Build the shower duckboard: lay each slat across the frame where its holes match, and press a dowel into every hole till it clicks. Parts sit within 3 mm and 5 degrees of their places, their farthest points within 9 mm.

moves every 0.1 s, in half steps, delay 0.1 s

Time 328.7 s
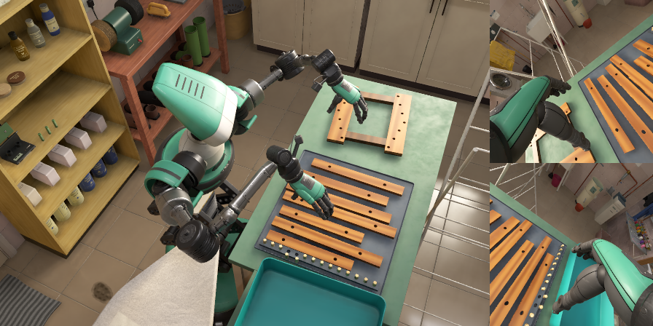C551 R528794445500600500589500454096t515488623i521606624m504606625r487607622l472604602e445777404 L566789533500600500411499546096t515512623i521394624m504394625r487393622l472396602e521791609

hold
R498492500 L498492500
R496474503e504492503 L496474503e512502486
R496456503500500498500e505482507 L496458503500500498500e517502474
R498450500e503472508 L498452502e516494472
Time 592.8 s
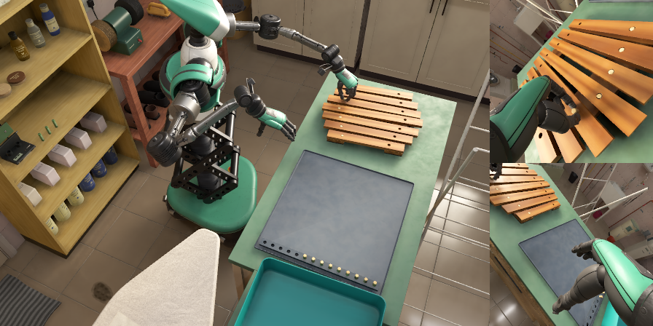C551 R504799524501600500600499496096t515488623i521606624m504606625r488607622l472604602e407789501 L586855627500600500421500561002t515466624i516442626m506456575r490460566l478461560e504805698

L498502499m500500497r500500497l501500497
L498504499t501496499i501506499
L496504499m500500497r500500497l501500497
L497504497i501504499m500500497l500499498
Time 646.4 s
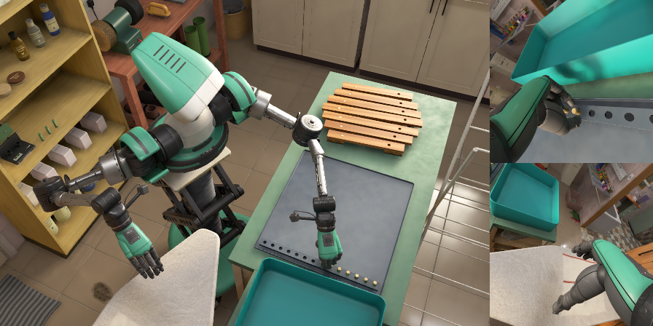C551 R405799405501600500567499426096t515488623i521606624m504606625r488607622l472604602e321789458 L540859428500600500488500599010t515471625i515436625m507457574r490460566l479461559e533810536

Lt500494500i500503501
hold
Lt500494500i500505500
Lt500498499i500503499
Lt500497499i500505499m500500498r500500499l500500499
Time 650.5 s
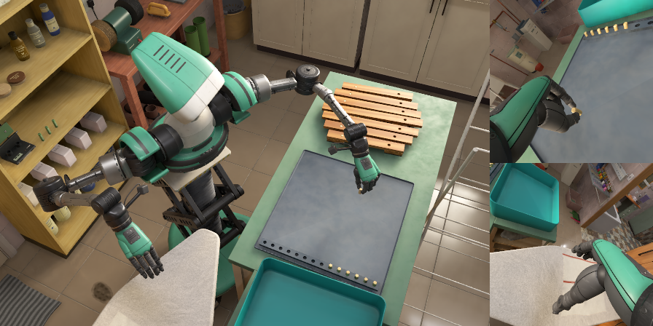C551 R405799405501600500567499426096t515488623i521606624m504606625r488607622l472604602e321789458 L583844497500600498457502590001t515465624i516441626m507456571r490460563l479460557e536796595

L562496594500488500500
L559496593500488500500
L559498593500486500500
L559498593500486500500
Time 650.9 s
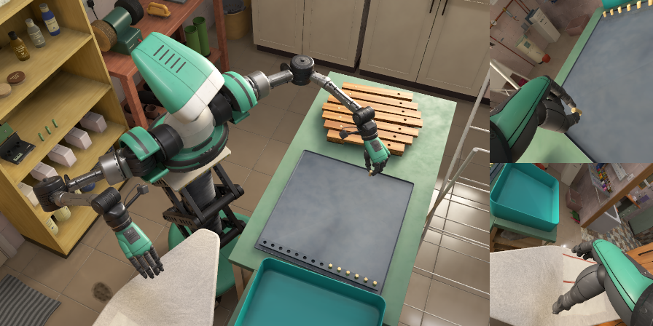C551 R405799405501600500567499426096t515488623i521606624m504606625r488607622l472604602e321789458 L596843517501600497449503586001t515465624i516441626m507456571r490460563l479460557e531792604

L560498595500488500500
L560498595500488500500
L559498593498488501500
L561496592499488498500
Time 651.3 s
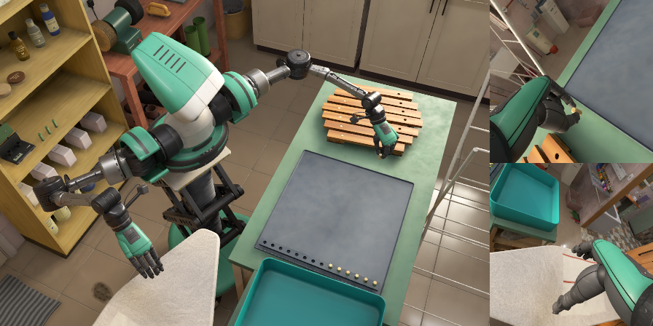C551 R405799405501600500567499426096t515488623i521606624m504606625r488607622l472604602e321789458 L609843537500600497441503581001t515465624i516441626m507456571r490460563l479460557e529789608

L558498591499488498500
L552502585500488500500
L546506573500490500500
L532514547500494500500
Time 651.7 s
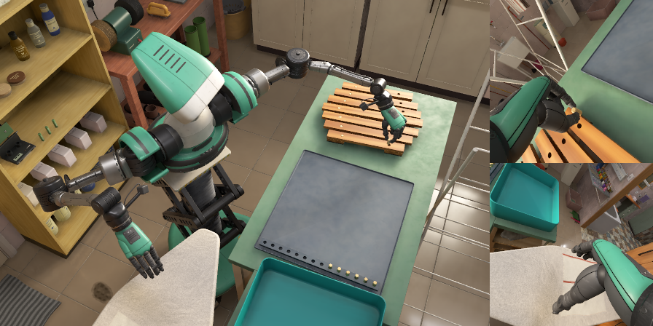C551 R405799405501600500567499426096t515488623i521606624m504606625r488607622l472604602e321789458 L620843555501600496435504576001t515465624i516441626m507456571r490460563l479460557e529789608

L515520524500496500500
L505516509
hold
hold
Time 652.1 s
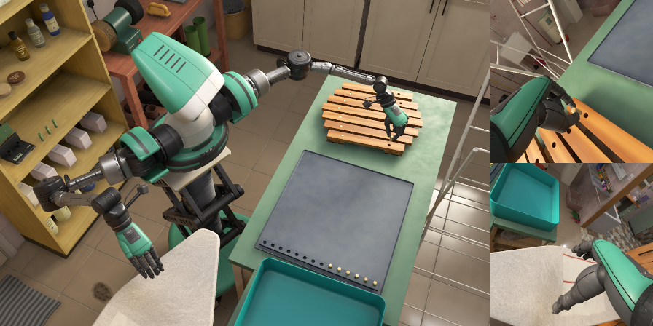C551 R405799405501600500567499426096t515488623i521606624m504606625r488607622l472604602e321789458 L622846558501600496434504575001t515465624i516441626m507456571r490460563l479460557e529790607

hold
L498514501
L497528499499500498500
L497530499
L498522501
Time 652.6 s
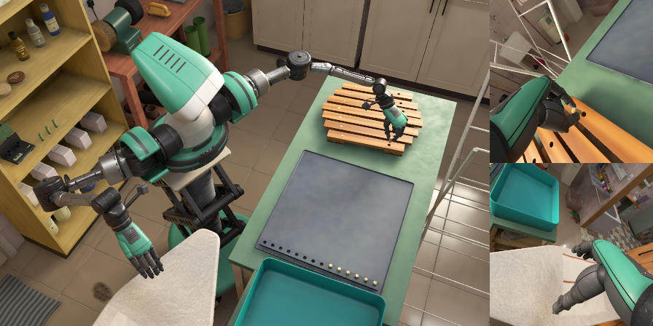C551 R405799405501600500567499426096t515488623i521606624m504606625r488607622l472604602e321789458 L622850558502600496434505575001t515464624i516441626m507456571r490460563l479460557e529791608

L498516501
L500512500
hold
L500502500
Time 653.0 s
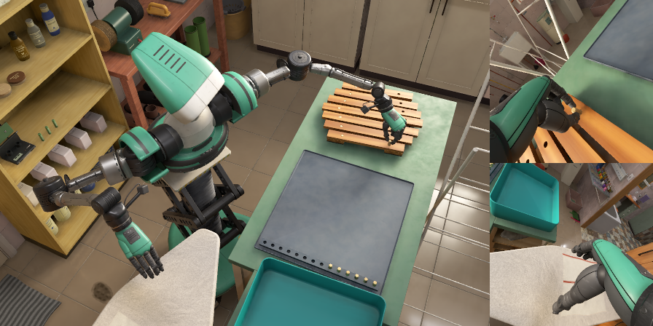C551 R405799405501600500567499426096t515488623i521606624m504606625r488607622l472604602e321789458 L622853558502600495434505575001t515464624i516441626m507456571r490460563l479460557e529791607

hold
L500500500
L500500500
L500508500
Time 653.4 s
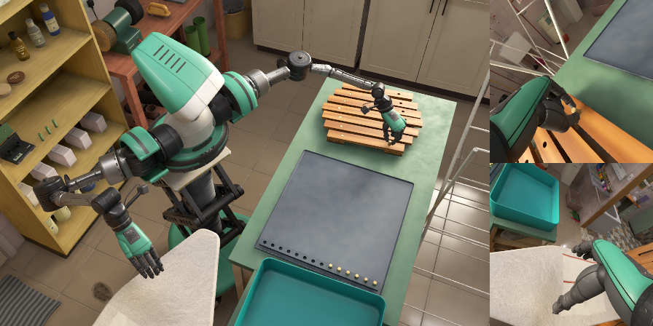C551 R405799405501600500567499426096t515488623i521606624m504606625r488607622l472604602e321789458 L622853558502600495434505575001t515464624i516441626m507456571r490460563l479460557e529791607

L499514498
L499512498
hold
hold
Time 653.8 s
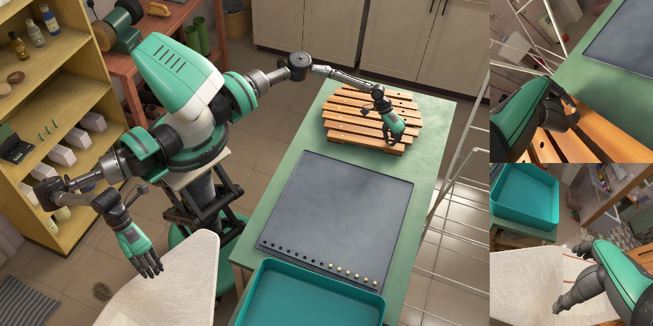C551 R405799405501600500567499426096t515488623i521606624m504606625r488607622l472604602e321789458 L622855558502600495434505575001t515464624i516441626m507456571r490460563l479460557e529792607

L500498500t500499500i500501500
Lt500501500i500501500
Li500499500
L500496500t500502500i500498500
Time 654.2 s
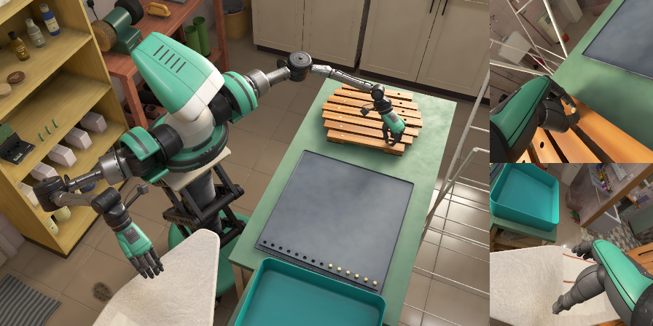C551 R405799405501600500567499426096t515488623i521606624m504606625r488607622l472604602e321789458 L622855558502600496434505575002t515465624i516441626m507457571r490460563l479460557e529792607

L500486500t500502500i499497500
L498476501t500503500i499497500
L496476505505500504500t500509500i499492499m500500502r500500501l500500501
L492482506508500507500t501513500i500487499r500500502l500500502
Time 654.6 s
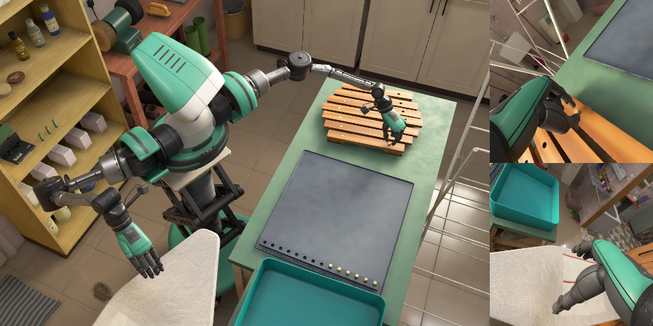C551 R405799405501600500567499426096t515488623i521606624m504606625r488607622l472604602e321789458 L621852558502600496434504575006t514468624i515438626m507457571r490460563l479460557e529791608

L492486506512500510500i500489500m500500502
L492488506514500509500m500500502r500500502
L492490506513500507500l500501501
L494492506510500506500
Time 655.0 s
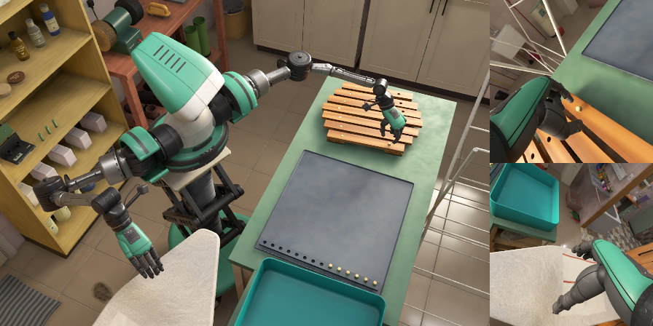C551 R405799405501600500567499426096t515488623i521606624m504606625r488607622l472604602e321789458 L619849560495600504434494575024t515480624i515426625m507457574r490460565l479460559e530791607

hold
hold
hold
L493510508
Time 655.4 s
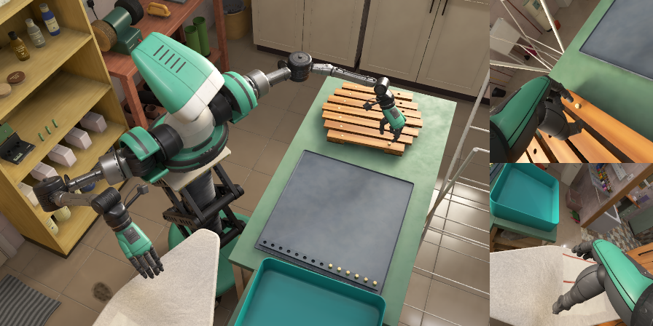C551 R405799405501600500567499426096t515488623i521606624m504606625r488607622l472604602e321789458 L619848561493599508434490574024t515480624i515426626m507457574r490460566l479461559e530791606

L486518516
L490524515
L496524505
L500530500
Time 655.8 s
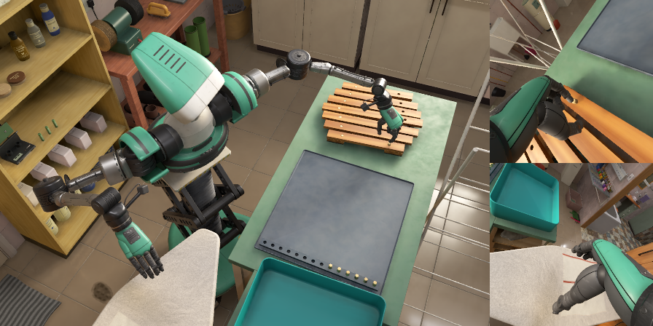C551 R405799405501600500567499426096t515488623i521606624m504606625r488607622l472604602e321789458 L617852563494600507434490574024t515480624i515426625m507457574r490460566l479461559e529790608

L501540502
L501548502
L499552507
L500552513i499495501
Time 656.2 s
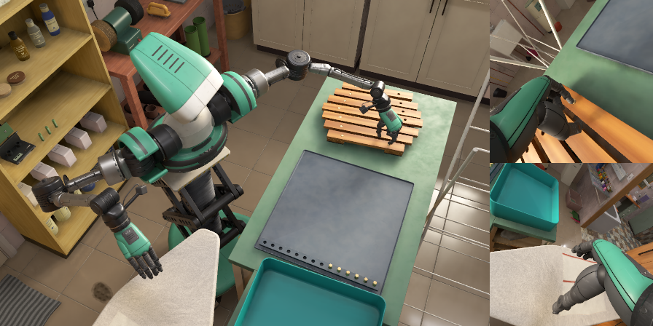C551 R404799405501600500567499426096t515488623i521606624m504606625r488607622l472604602e321789458 L617854562496600505433494574022t515480624i515430624m507457574r490460566l479461559e529791607

L503546514506502506500i499494502
L501544515i499492502
Li499491503
Li499490503
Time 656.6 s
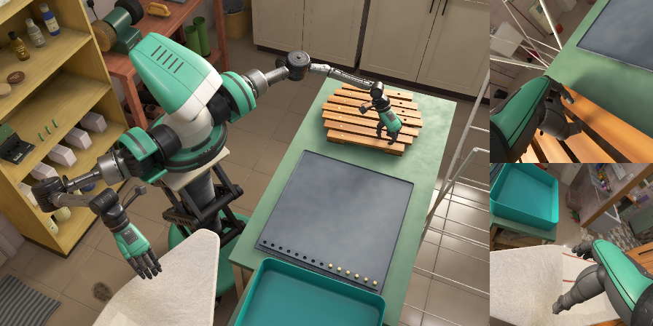C551 R404799405501600500567499426096t515488623i521606624m504606625r488607622l472604602e321789458 L618855562497600504434495575022t515480624i516430624m507457574r490460566l479461559e529791607

Li498490503
L501542511t500498500i498496502
L499528507t500492500i499501501
L499506503508500507500t500495500i499503500
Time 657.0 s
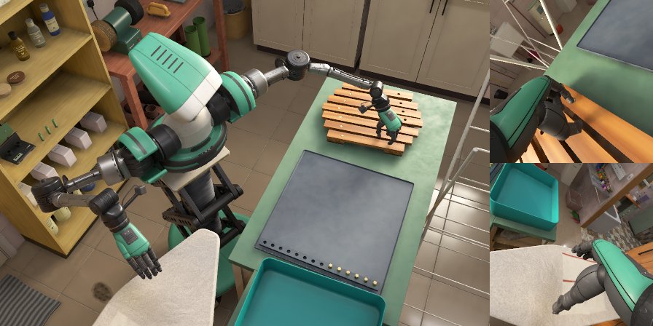C551 R404799405501600500567499426096t515488623i521606624m504606625r488607622l472604602e321789458 L617855563497600504434495575022t515479624i516429625m507457574r490460566l479461559e529791608

L501474493501500502500t500496500i500504500
L499444478494502494500t500497500i500505500
L481442447491506491500i500504500
L457466419494510494500t500497500i500504500
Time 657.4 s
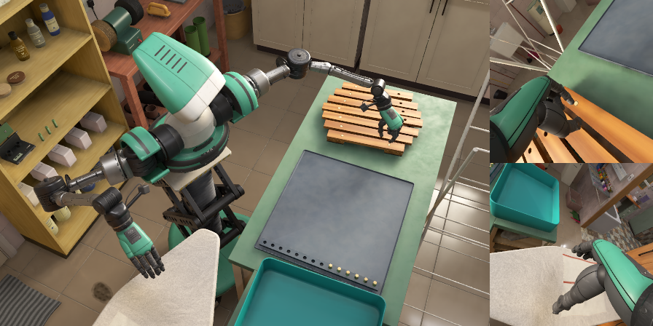C551 R406799405500600500567500426096t515488623i521606624m504606625r488607622l472604602e322789458 L618848560498600502435497576014t515473624i515432625m507457574r490460566l479461559e527788610

L447488401496512497500i500503499
L447498401500512500500t499500500i500501500
L447502401501512502500t500499500i500502500
L447502401498512501500t500494499i500506499m500500498r500500498l500500499
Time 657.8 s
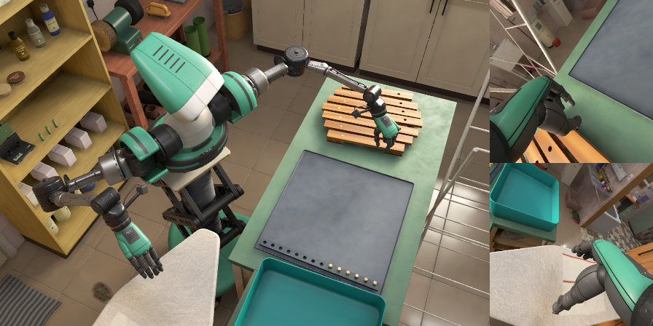C551 R405799405501600500567499426096t515488623i521606624m504606625r488607622l472604602e321789458 L607846539500600501441500581011t515472624i515435625m507457574r490460566l479461559e528789609

L444500400498514501500t500499500i499500500m499500500r500500501l501500500
L444500400500514500500t500496499i500503499m499500499r500500499
L445500402500512500500t500502501i500497501m500500501r500500501l500500501
L445500402500512500500
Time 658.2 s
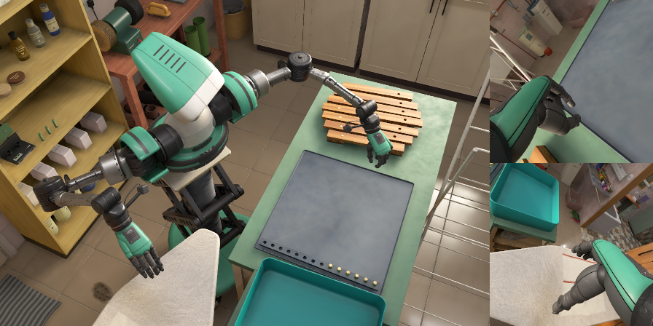C551 R405799405501600500567499426096t515488623i521606624m504606625r488607622l472604602e321789458 L595846518500600500449500586005t515468624i515438624m506457573r490460565l479461559e532793603

L447500401500512500500m500500501
L447500401498512501500t500501500e523524449
L445502402498514501500e523520445
L445500402500514500500
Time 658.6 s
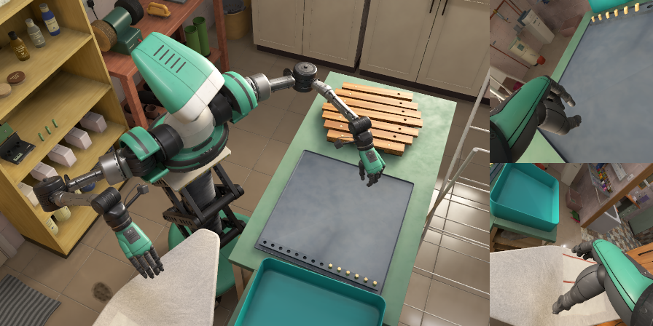C551 R405799405501600500567499426096t515488623i521606624m504606625r488607622l472604602e321789458 L584846498500600500457500590009t515470625i516436625m506457574r490460566l478461560e537799593

L445502402500512500500
L445500402500512500500
L445500402500512500500
L445498402499512498500
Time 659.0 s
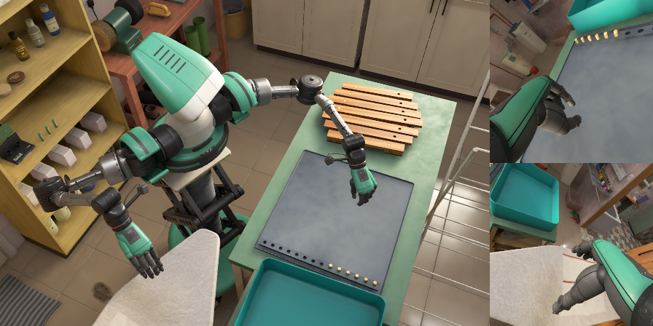C551 R405799405501600500567499426096t515488623i521606624m504606625r488607622l472604602e321789458 L573846477499600501466499594009t515470624i516436625m506457574r490460566l478461560e540804577

L445500402497512499500
L445500402498514501500
L445502402500514500500e496506412
L445500402500512500500
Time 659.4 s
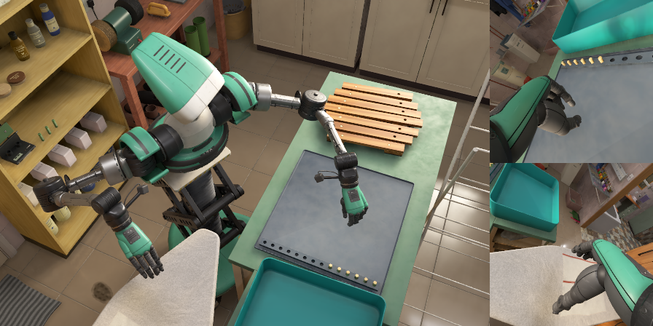C551 R405799405501600500567499426096t515488623i521606624m504606625r488607622l472604602e321789458 L561846456499600500475500597009t515470624i516436625m506457574r490460566l478461560e540807559

L447500401499512498500
L446502404499512498500
L450502411498510501500
L457506423498510501500
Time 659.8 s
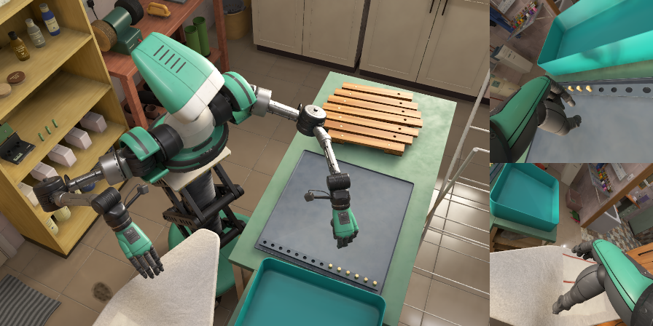C551 R405799405501600500567499426096t515488623i521606624m504606625r488607622l472604602e321789458 L550846435500600501484499599009t515470624i516436625m506457574r490460566l478461560e536808540

L473516449
L487522475499504498500
L496516493
hold
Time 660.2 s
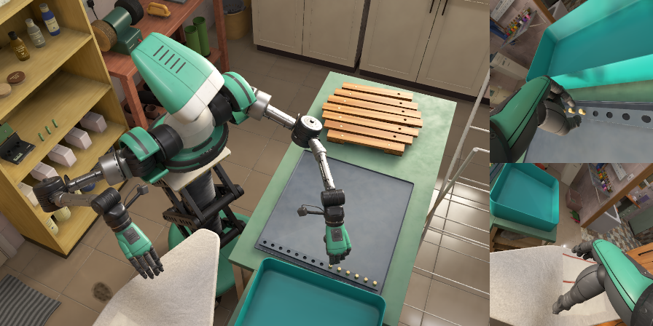C551 R405799405501600500567500426096t515488623i521606624m504606625r488607622l472604602e321789458 L545850426500600501488499599009t515470624i516436626m506457574r490460566l478461560e532809533

hold
hold
L504512495
L507526492
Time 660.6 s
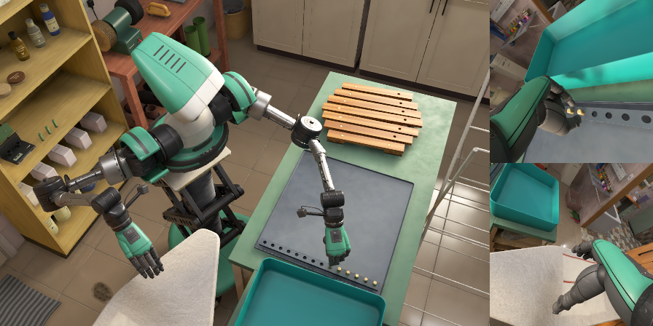C551 R405799405501600500567499426096t515488623i521606624m504606625r488607622l472604602e321789458 L545850426500600500488500599009t515470624i516436625m506457574r490460566l478461560e532809532

L506534490
L505534493
L503528496
L502520499
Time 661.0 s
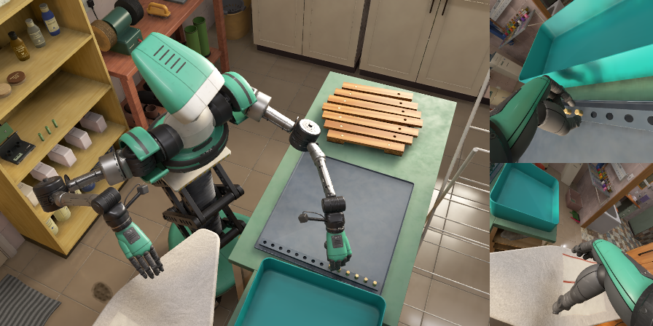C551 R405799405501600500567499426096t515488623i521606624m504606625r488607622l472604602e321789458 L546857424500600500488500599009t515470624i516436625m506457574r490460566l478461560e530812531

L501512502
hold
L500500500
hold
